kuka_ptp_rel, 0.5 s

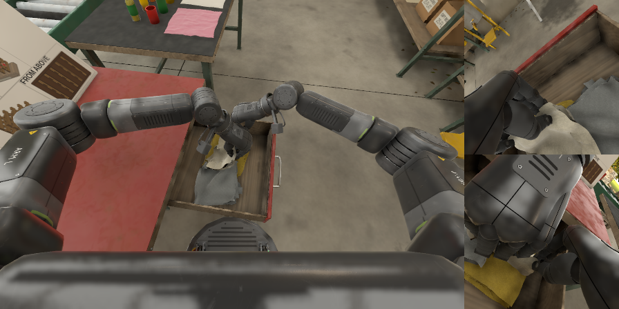R joints 63 33 -73 90 88 -51 -37, 479 -26 771, 1 12 -99, 15 98 13, 0, tips 20 48 123, 23 60 128, 8 51 126, -13 47 122, -28 49 110. L joints 75 27 -90 102 83 -58 -27, 383 -11 771, 2 12 -99, 16 98 13, 0, tips 16 -35 124, 22 -50 126, 3 -49 127, -12 -47 122, -28 -49 109. Torso joints 241. Base. Head 0 57. Camera 105 0 1309, 46 0 -89, 0 -100 0

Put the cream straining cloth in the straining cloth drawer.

R: PTP_REL {A1 -1.49, A2 1.06, A3 0.34, A4 -0.05, A5 0.58, A6 1.11, A7 -2.27}
L: PTP_REL {A1 0.32, A2 -1.71, A3 -1.89, A4 -1.35, A5 -0.56, A6 1.22, A7 0.83}
